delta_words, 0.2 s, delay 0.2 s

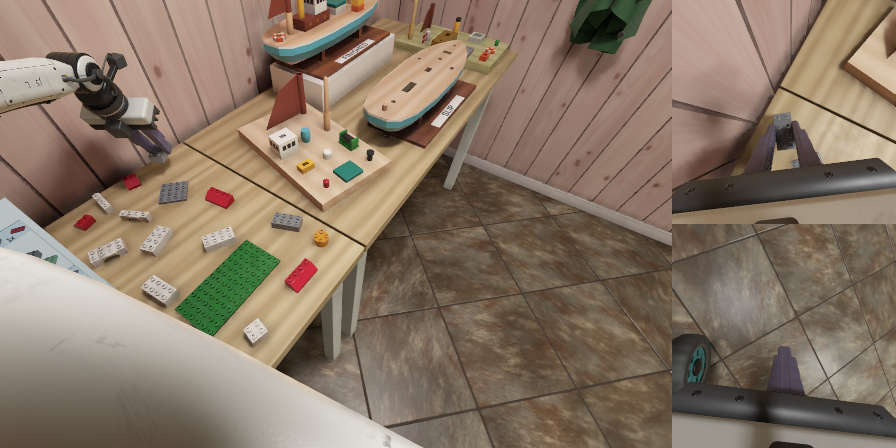R 385 972 -252, 32 94 6, 85 -26 -45, 0. L -439 498 630, 0 92 40, 100 0 0, 30. Base. Head 25 52. Camera 1305, 0 79 62, 100 0 0

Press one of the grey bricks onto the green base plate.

R right 0 L right 83 up 14 near 41 tipnear 3 ccw 13 close 10 B500500500
